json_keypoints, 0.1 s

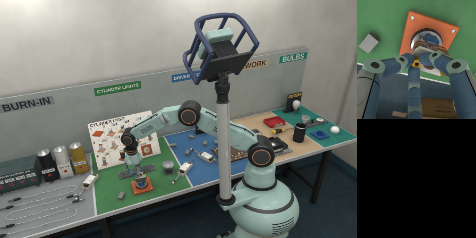R 293 566 106, 1 0 -100, -21 -98 0, 9, tips 0 -12 146, 12 6 146, -12 3 145. Base. Camera -864 642 1082, 83 -25 -49, -31 -95 -5
{"arm": {"points": [292.0, 565.8, 225.9, 295.8, 580.3, 105.9, 289.7, 551.6, 105.8], "thumb": [0.0, -12.4, 146.1], "index": [11.6, 5.8, 146.3], "middle": [-12.5, 2.8, 145.2]}, "base": [0.0, 0.0, 0.000]}

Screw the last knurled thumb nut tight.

{"arm": {"points": [292.4, 565.4, 226.0, 296.4, 578.7, 106.0, 289.9, 552.1, 105.9], "thumb": [0.0, -13.4, 146.1], "index": [11.6, 7.8, 146.3], "middle": [-13.5, 4.8, 145.2]}}
